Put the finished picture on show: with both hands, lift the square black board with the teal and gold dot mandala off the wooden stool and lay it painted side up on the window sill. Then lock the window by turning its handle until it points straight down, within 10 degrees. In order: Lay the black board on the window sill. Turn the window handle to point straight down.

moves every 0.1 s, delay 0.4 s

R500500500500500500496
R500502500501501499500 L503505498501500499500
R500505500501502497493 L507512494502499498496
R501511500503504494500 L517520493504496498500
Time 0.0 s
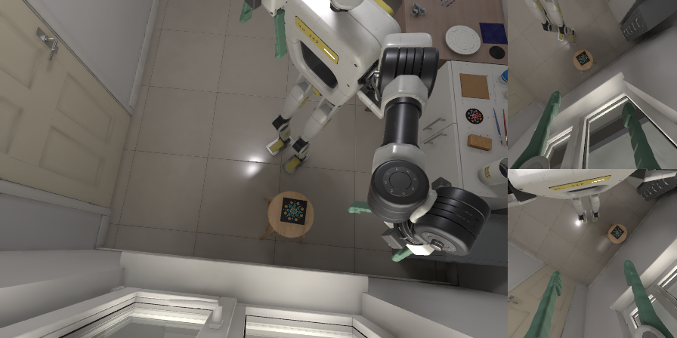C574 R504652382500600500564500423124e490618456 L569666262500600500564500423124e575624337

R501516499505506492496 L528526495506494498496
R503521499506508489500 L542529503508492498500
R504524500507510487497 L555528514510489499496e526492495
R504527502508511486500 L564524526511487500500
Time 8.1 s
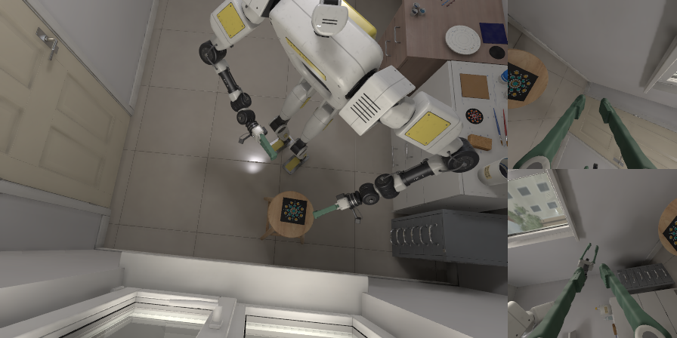C574 R526839360555500417501600501030e450796479 L573841289420551470452414482030e690753336

R500520500e499525503 L500520500e499520502
R500521500e500525503 L500521500e499521502
R499519499e499524503 L500520500e499520501
R499520500e500524502 L499520500e499520501
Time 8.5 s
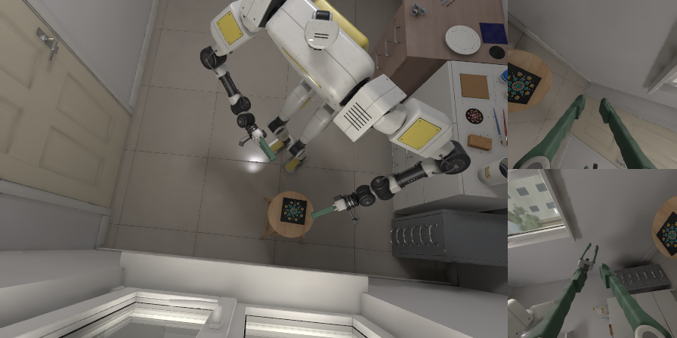C574 R526849360555500417501600501030e450806480 L573851289419551470452414482030e689761336

R500521500e500523502 L499520499e499520501
R500520500e501523502 L500519500e499520501
R500521500e501523502 L500521500e499520502
R500521500e501523502 L500521500e499521502
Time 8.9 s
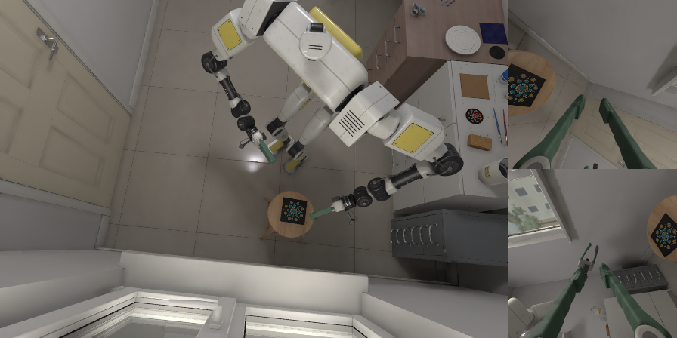C574 R525858360555500417501600501030e449817481 L573860289419551470452414482030e688770336

R500520499e501523502 L500520500e499520501
R499521500e501523502 L499521500e498521501
R499521500e501523502 L499521500e498521501
R500522500e502523502 L500522500e498522501
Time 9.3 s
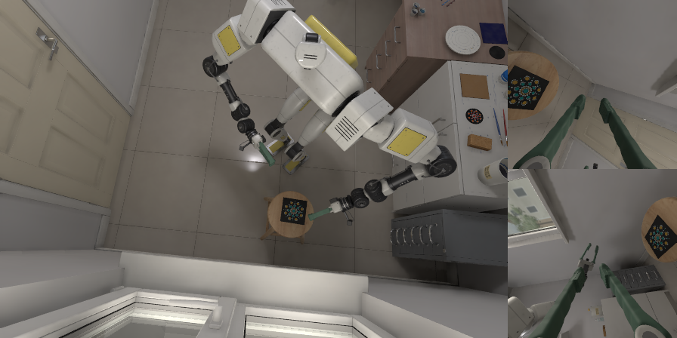C574 R525867359555500417501600501030e450826482 L573869289419551470452414482030e688779337

R501521500e502523502 L500521500e498520501
R500521500e501522502 L500521499e498520501
R499520500e500522501 L500520499e498519501
R500521500e501523501 L500521500e498520501
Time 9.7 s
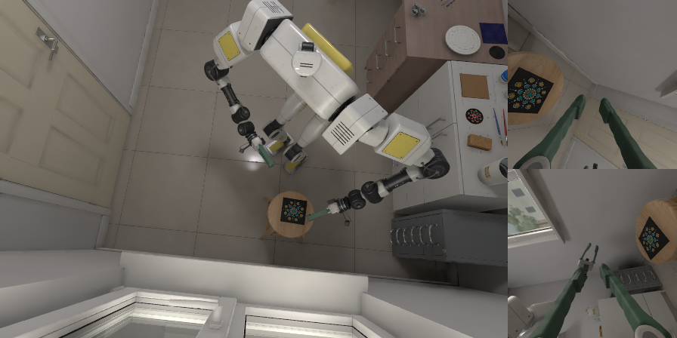C574 R525874359555500417501600501030e450836483 L573877289419551470452414482030e687788338

R500522500e502524501 L500522500e498521501
R500521500e501523501 L500521500e498520501
R499521499e501523501 L500521500e498520501
R500521499e501523501 L500521500e498520501
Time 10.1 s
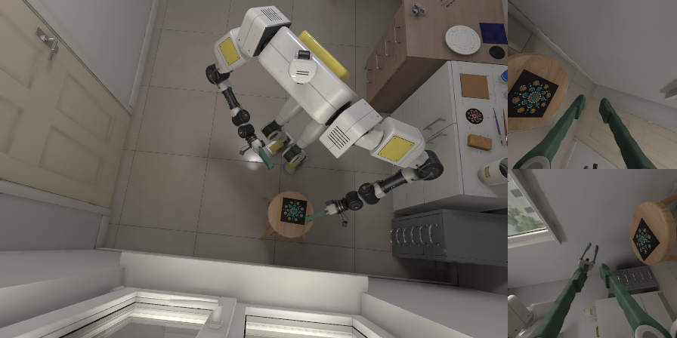C574 R525883359555500417501600501030e451846484 L573886289419551470452414482030e687796338

R500522500e501523501 L500521500e498520501
R500521500e500523502 L500521500e498520501
R499520500e500524502 L500520500e498519501
R500520500e500524502 L500520500e498520501
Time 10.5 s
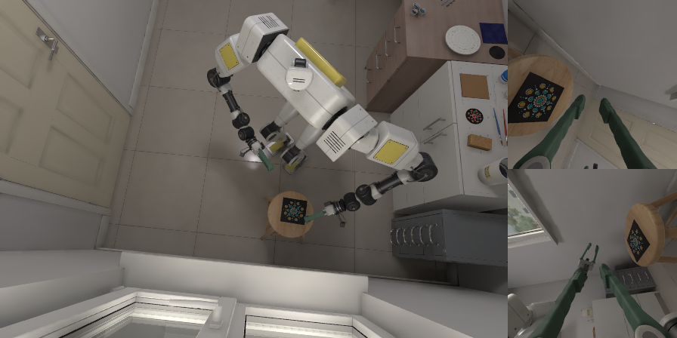C574 R525893359555500417501600501030e451856484 L573895289419551470452414482030e686805339

R500521500e500524502 L500521500e498520501
R500521500e500525502 L500522500500500501500e497521501
R499522500e500525502 L500522500e497521501
R500522500e501525502 L500521500e498520502
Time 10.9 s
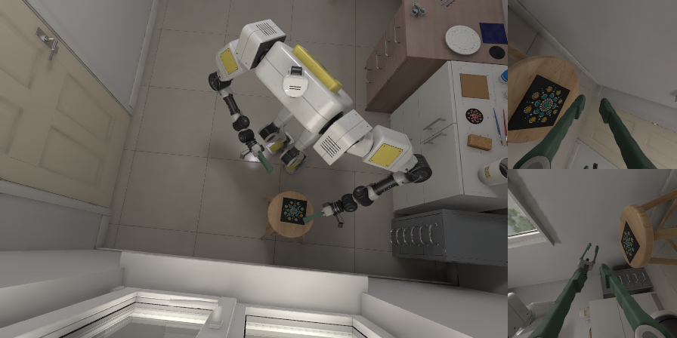C574 R525903359555500417501600501030e451866485 L573905289419551470452414482030e685813339

R500521500e501525503 L499520500e498519502
R500518500499500501500e500525503 L500518500e498518502
R500515500e499524504 L500515499499500500500e499516503
R499511500e499521504 L500512500e499513503
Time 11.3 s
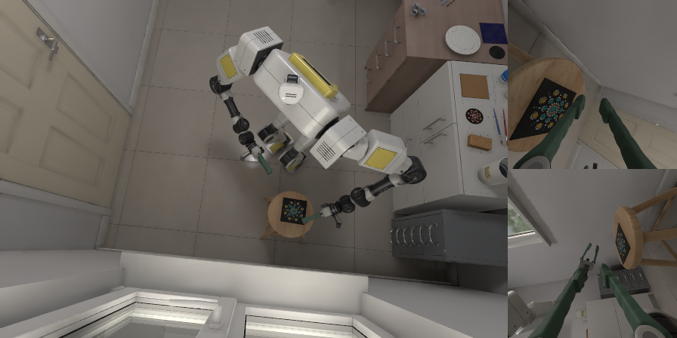C574 R525911359555500417501600501030e451876486 L573913288419550470453414482030e684822340

R500508500e501514503 L499508500e499510503
R500505500e503508503 L500505500e499506503
Re504504502
hold
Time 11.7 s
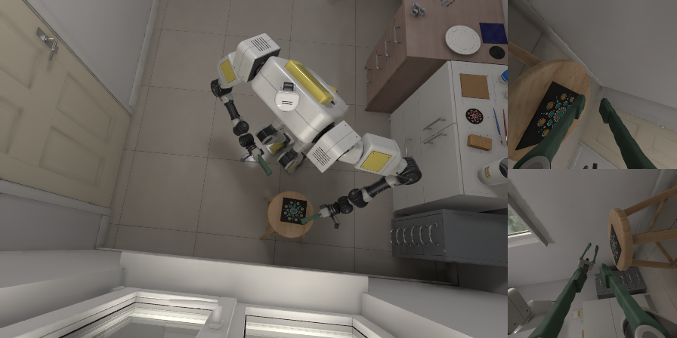C574 R525918359555500417500600500030e451887488 L572920288419550470453414482030e683828341

hold
L500507499500497500500
L500514498500494500500
L501523497500491500500
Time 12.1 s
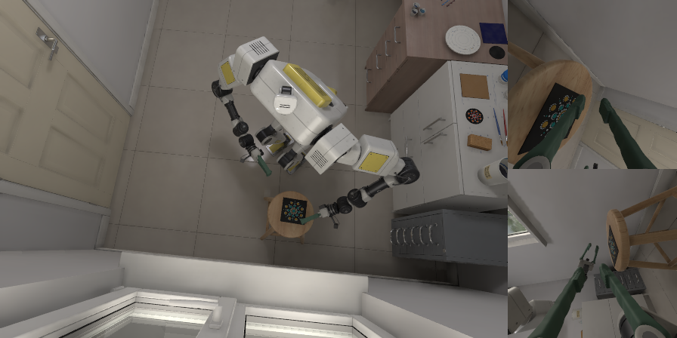C574 R525919359555500417500600500030e452889489 L572922288419550470453413483030e683830342

L501529497500489500500
L501527498500491500500
L500521499500494500500
L501517499
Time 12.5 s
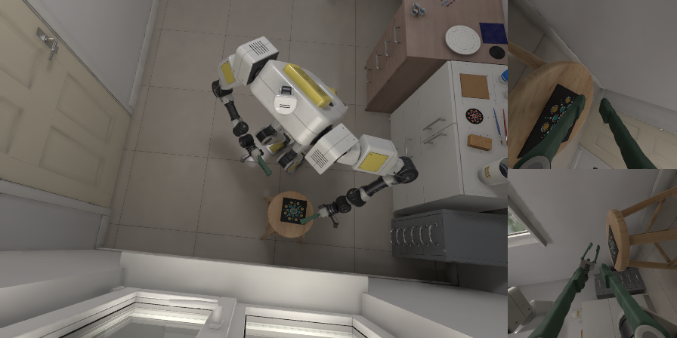C574 R525919359555500417500600500030e452889489 L572927288421550464455413479030e682836346

L500513500
L500509501
L501507501
hold
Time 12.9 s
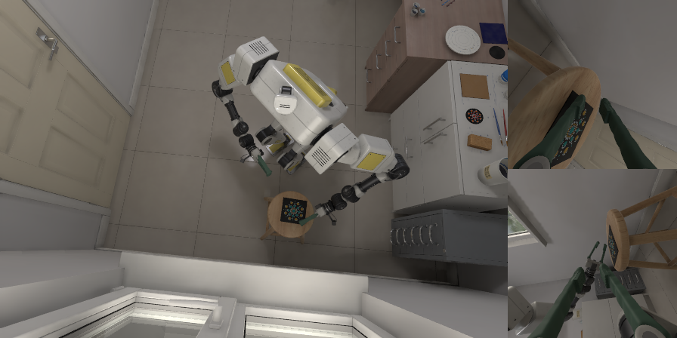C574 R525919359555500417500600500030e452889489 L572936287425549456457413475030e679847352

hold
L500504505501498499500
L500503509501495499500
L498503518501492500500
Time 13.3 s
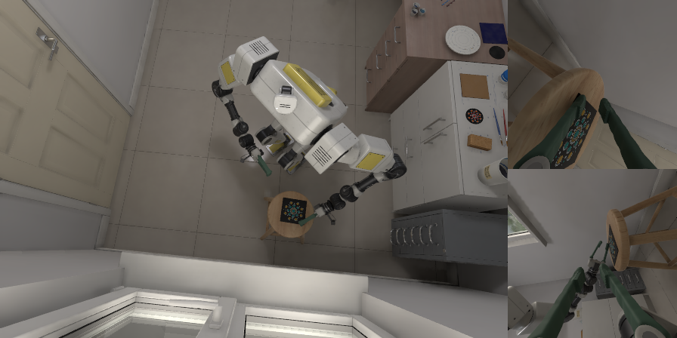C574 R525919359555500417500600500030e452889489 L572938287425549456457413476027e678848352

L497503524501489500500
L497503528501487500500
L497503530501487500500
L496503531501487500500
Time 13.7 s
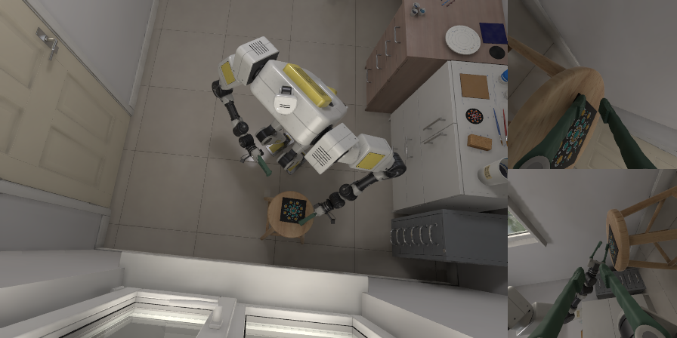C574 R525920359555500417500600500030e452889489 L572938290428549451459413472028e678850358

L496503530501486500500
L496503529501487500500
L497503526501488500500
L498503520500490499500
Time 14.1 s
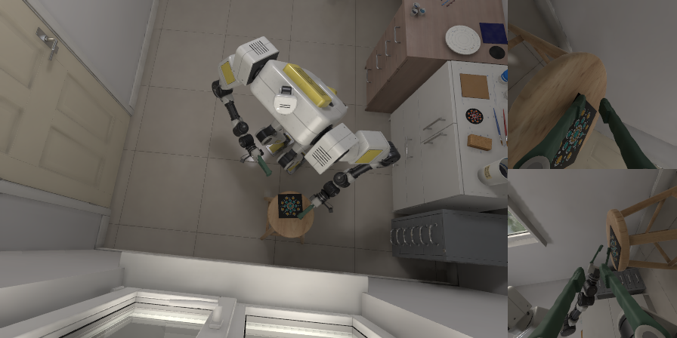C574 R525919359555500417500600500030e452889489 L570938301439550439465413465028e673855379

L498503514500493499500
L499503508501497500500
hold
hold
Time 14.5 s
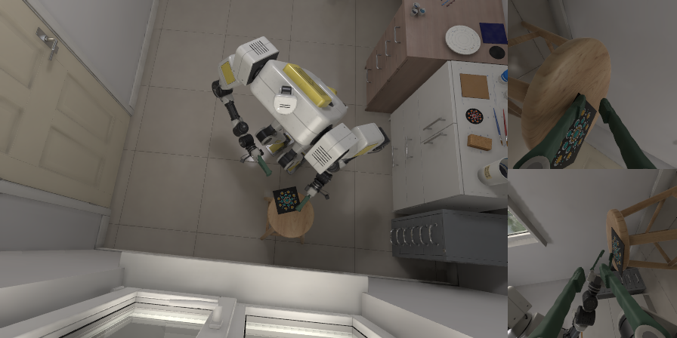C574 R525919359555500417500600500030e452889489 L569938311449550430471413460028e663858399

R500502499 L501500502
R501505497 L501497503
R502509496 L501493506499501501500
R502513495 L501490511497501502500
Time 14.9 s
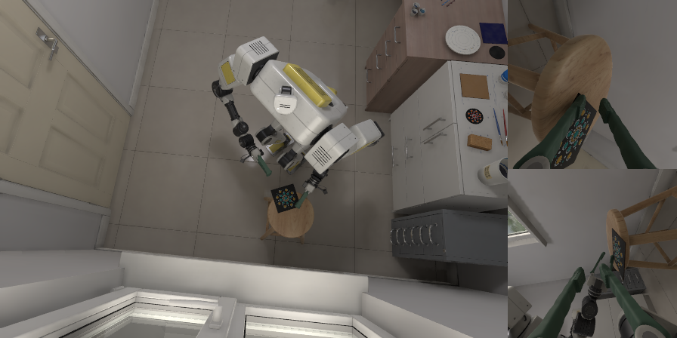C574 R525919359555500417500600500030e452889489 L568938313452550427473413458028e661859402

R501515494500501500500 L502491522495502504500
R502515493 L503494532493503506500
R502515493 L504498541491504508500
R502515494 L504499544489504508500
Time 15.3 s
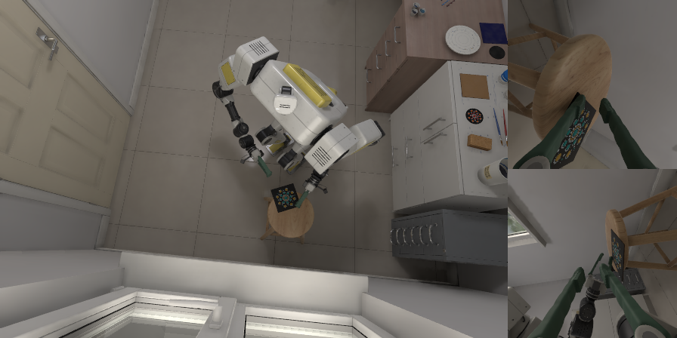C574 R525922358555500417500600500030e454890487 L569936315451549428473413459030e662856404

R502516494 L503499546489504508500
R502516493501501500500 L503499546490504509500
R502515493 L504499545490504509500
R501515493 L503501542490504508500
